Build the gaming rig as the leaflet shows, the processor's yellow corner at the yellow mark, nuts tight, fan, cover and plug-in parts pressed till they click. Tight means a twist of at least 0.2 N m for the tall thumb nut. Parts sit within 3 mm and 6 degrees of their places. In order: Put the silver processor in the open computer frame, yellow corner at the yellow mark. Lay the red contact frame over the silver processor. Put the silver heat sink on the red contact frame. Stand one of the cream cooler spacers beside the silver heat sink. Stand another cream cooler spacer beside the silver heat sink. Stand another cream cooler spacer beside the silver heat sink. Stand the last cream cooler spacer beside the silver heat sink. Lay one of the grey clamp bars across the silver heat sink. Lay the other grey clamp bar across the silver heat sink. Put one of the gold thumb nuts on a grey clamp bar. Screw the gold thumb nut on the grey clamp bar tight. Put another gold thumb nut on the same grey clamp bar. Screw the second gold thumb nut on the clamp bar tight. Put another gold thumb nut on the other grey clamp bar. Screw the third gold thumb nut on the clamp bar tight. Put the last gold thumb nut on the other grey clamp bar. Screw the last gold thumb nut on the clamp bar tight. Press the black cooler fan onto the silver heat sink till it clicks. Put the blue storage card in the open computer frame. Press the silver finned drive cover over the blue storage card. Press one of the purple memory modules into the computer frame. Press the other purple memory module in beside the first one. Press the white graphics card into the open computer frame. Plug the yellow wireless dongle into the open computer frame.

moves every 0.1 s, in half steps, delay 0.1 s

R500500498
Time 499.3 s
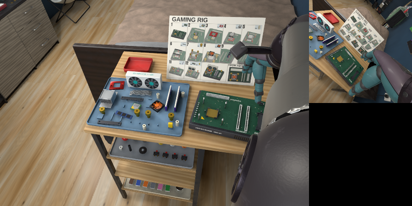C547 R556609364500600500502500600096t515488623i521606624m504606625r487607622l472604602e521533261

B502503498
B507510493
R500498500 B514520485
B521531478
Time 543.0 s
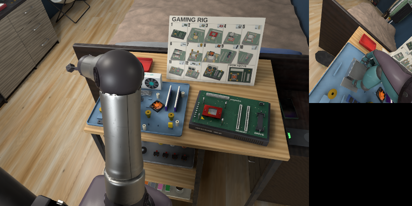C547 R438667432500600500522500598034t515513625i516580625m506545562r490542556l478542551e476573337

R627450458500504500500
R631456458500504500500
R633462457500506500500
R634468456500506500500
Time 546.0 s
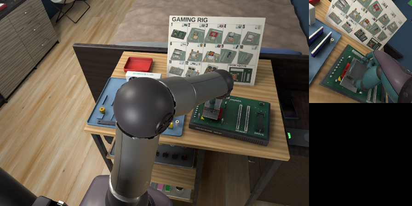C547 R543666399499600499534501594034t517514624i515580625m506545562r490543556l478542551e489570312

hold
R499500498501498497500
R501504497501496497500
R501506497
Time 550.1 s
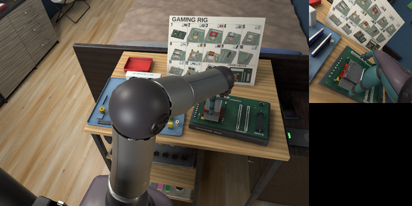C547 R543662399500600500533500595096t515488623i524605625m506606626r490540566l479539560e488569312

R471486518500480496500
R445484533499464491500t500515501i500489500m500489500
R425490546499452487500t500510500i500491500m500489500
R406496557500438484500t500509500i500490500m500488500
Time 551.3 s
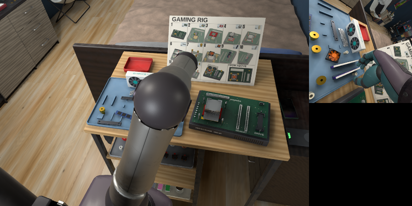C547 R505665424520597513444501583029t515523625i523568626m506566626r490540566l479539560e498574319

R412568551513440490500t500503499i500498499m500498499r499500500l500501500
R437568536510456494500t501514497i499495499m499494498r500500498l500500498
R463560520508474498500t499497501i501503501m500503501r500500501l500500501
R484540508t500506499i500497500m500498500r500500499l500500499
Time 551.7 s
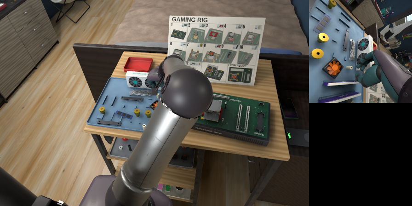C547 R489676434519594526418501558013t516534622i523561624m506561623r490540565l479539559e510582331

Rt499492502i501505501m500506502r500500502l500500501
Rt499493502
R501498497500500500500
R501498497t500497501
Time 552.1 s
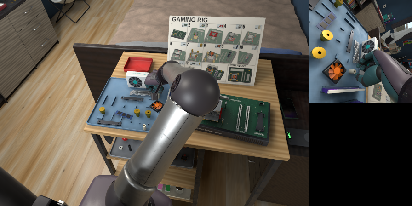C547 R487681436518594529415500553018t515531623i524564625m506564625r490540566l478539559e514585334

hold
R501504497
R501516497
R502526496
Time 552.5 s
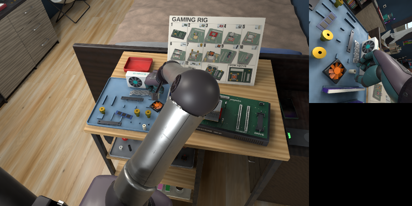C547 R487681436518594529415500553022t515528624i524565625m506566625r490540566l478539559e514585334

R501528497
R501522497
hold
R501504497
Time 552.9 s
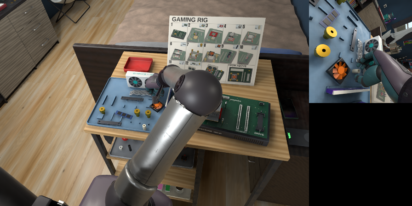C547 R487686436518594529415500553022t515528624i524565625m506566625r490540566l478539559e515587336

hold
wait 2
Rt500506500i500496500m500496500
hold
Rm500496500
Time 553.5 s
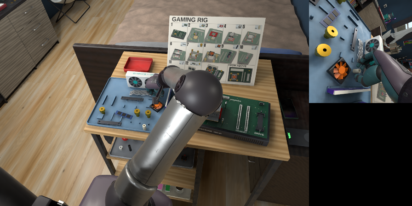C547 R487686435518594529415500553018t515531624i524563625m506564625r490540566l478539559e516587336

Rt500505500i500496500m500496500
Rt500504500m500496500
Rt500504500i500496500m500496500
Rt500500499i500496500m500498500
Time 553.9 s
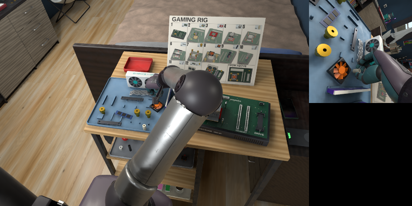C547 R487686435518594529415500553008t515536625i524559625m506559625r490540566l478539559e516587336

Ri500496500m500501500
Rt500505499i499500500m500498499
Rt501510498i499499499m500496498r500500497l501500498
Rt501507499i499500499m500497499
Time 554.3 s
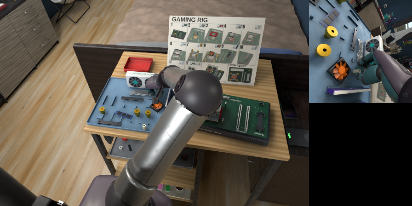C547 R487686435518594529415500553007t515536624i524558626m506559625r490540566l478539559e516587336

R499494498i500498499r500500497l501500497
R499488498r500500497
R499480498l500501498
R501478497i499497499r500501498l500501498
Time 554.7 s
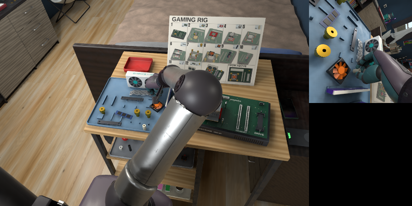C547 R487685435518594529415500553006t516538624i524558625m506559625r490540562l479539556e515587336

R502482499r500501498
Rt500505498
Rr499501498l500500499
R499498498
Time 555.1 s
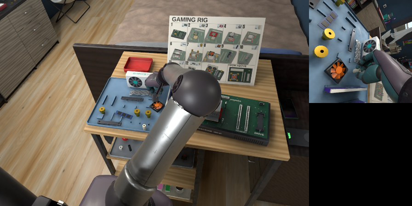C547 R488682435518594529415500553006t515538624i524558625m506559625r490541560l479540554e514586334

Rm500497499
hold
R501490497
R505472492500502500500l500501499
R516450481498510501500t500506498r500501499
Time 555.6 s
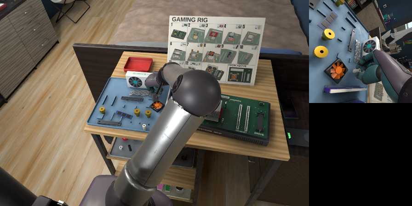C547 R488682435518594529415500553006t515537624i524558625m506559625r490542559l478540554e514586334

R534434463499520503500m500496498
R552430443498532504500
R566438427498538504500r500500499
R573448420498544504500
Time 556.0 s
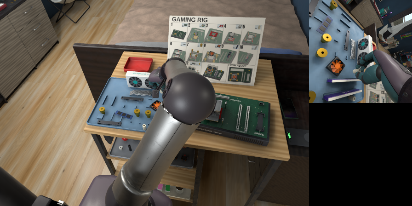C547 R494671429520594526423499563006t515538624i524558625m506558625r490542558l478541553e509580325

R576460416499544505500
R577468415499546505500
R577476415497546507500
R578482417497546507500
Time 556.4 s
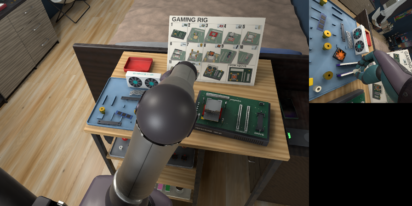C547 R506665415523595520442497581006t515538624i524558625m506558625r490542557l478541552e498573311

R578486417499546505500
R577492418500544504500
R573496420500542504500
R564504428500538504500
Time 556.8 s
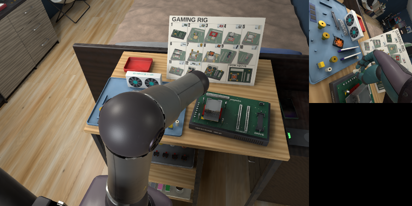C547 R520662401524596513465496594006t515538624i524558625m506558625r490542557l478541552e485569303

R552510443500530504500
R535512462499520503500
R518508480
Rt499506499m500497499
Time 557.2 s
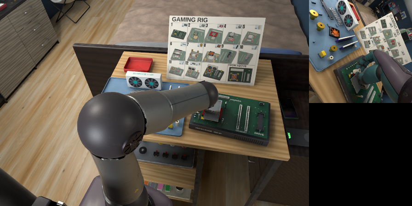C547 R528664392524597509481495598006t515538624i524558625m506558625r490542557l478541552e478568303

hold
hold
hold
R501502502497500502500
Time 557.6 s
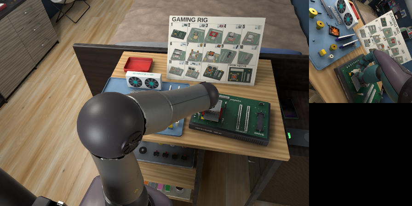C547 R528664392524597509482496598006t515537625i524558625m506558625r490542557l478541552e478568303

R504506502495500503500
R504508502495500503500
R503510501
R499512498
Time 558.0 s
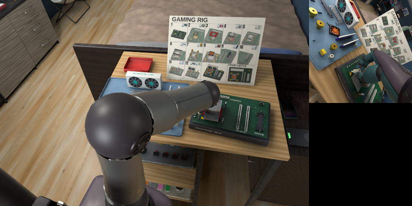C547 R529665392522597506482498598006t515537625i524558625m506558625r490542557l478541552e480568302

R499512498
hold
R499508498
hold
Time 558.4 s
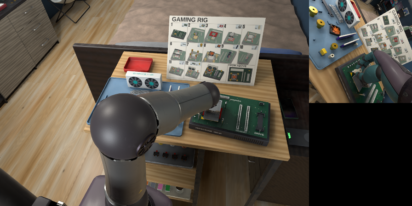C547 R529667392522597506482498598005t514538625i524558625m506558625r490542557l478541552e482568302

hold
hold
R499500498
R499496498
R498494497502500499500t502506498
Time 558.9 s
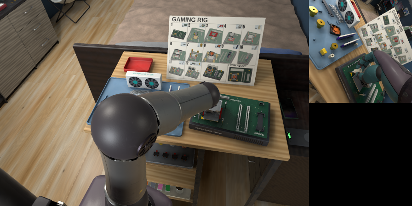C547 R529667392522597506482498598006t514538625i524558625m506558625r490542557l478541552e483568302

R497494495505500497500
hold
R500496496
R501498497502500499500
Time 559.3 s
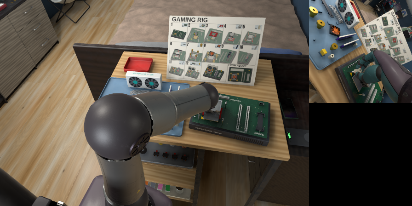C547 R528666392524597508482496598006t515538624i524558625m506558625r490542557l478541552e480568302

hold
hold
hold
R502498499499500505500
R503500501497500511500
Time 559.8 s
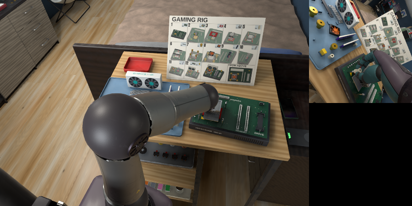C547 R528666392524597509482496598006t515538624i524558625m506558625r490542557l478541552e480568302

R504504500497500511500
R503508501
R500510500
R500510500
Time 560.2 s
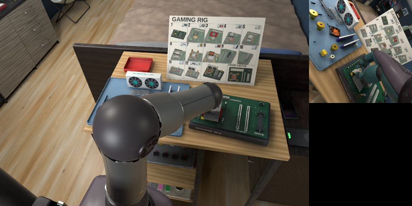C547 R529666392519598507482496598006t515538624i524558625m506558625r490542557l478541552e484569301

R499508498
hold
hold
hold
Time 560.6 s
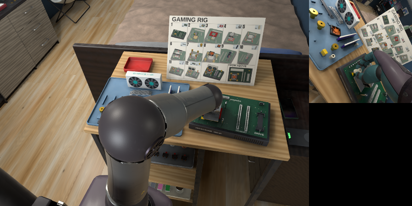C547 R529668392519598507482496598006t515538624i524558625m506558625r490542557l478541552e485569301

R499518498
R501534497
R501546497
R502544499
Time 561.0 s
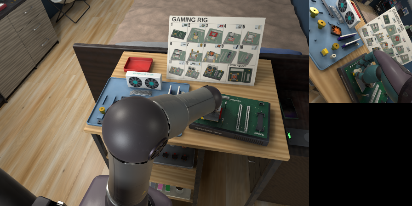C547 R528670392519598507482496598006t515538624i524558625m506558625r490542557l478541552e488570301

R500530500
hold
R499504498t501504499m500498499
Rr500500501
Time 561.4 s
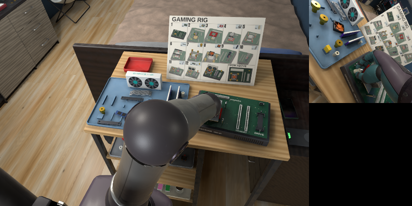C547 R529676392519598507482496598006t515538624i524558625m506558625r490542557l478541552e494571301

Ri500498499l501499501
Rr500500502
Rt500502500i500499500m500499500r500500501
R500498500t499500500i499500500m500500501r500500499l500501499
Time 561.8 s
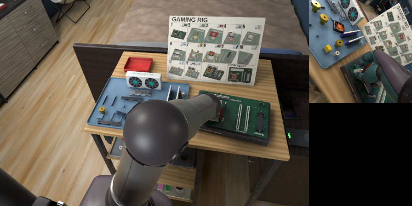C547 R529676392519598507482496598006t515537624i524558625m506558625r490542559l478540553e494571301

R500492500t500498500i500502500m500502500
R500482500t500496500i500504500m500504500
R499472498t500493499i500506500m500506499r500499502l500499502
R499470498t500494500i500504500m500504500l500500503
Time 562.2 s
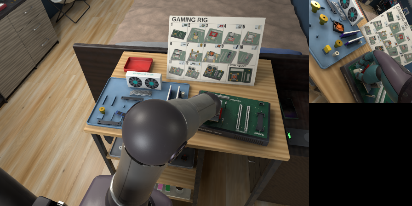C547 R529675392519598507482496598010t515535625i524560625m506560625r490542558l478541552e493571301

R499476498i500501500r500497504l501498505
R501486497t500499500r500498503
Rr500499503l501499503
Rr500500502
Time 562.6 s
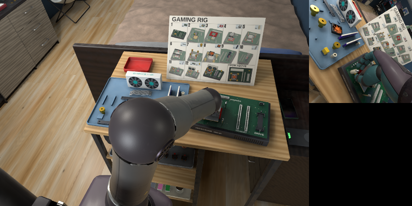C547 R529671392519598507482496598020t515529625i524564625m506564625r490539562l479539557e489570301

R500498500r500500502l500500502
hold
R500496500t500498500i500502500m500501500r500501502
R496486500499502503500
R488476500499508505500t500499500
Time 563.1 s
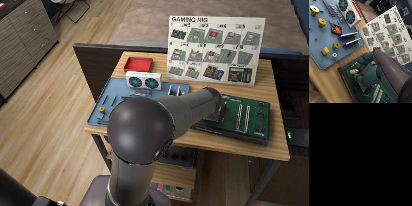C547 R529671392519598507482496598021t515529624i524564625m506565625r490540565l479539560e489570301

R472478503497522514500
R452490506496538524500
R434508507497552534500
R425522508499560540500
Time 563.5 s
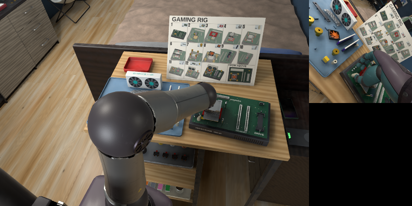C547 R523668392510599503496497600022t515528624i524565625m506565625r490540566l479539560e481568303

R426538505502560541500
R433550506504554537500
R450556502505540527500
R468554501503526517500
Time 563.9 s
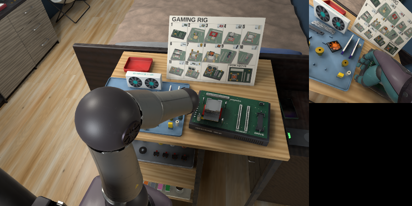C547 R510674394489599504530499595022t515528624i524565625m506565625r490540566l479539560e476567305

R484538500
hold
hold
R499500498500500500500
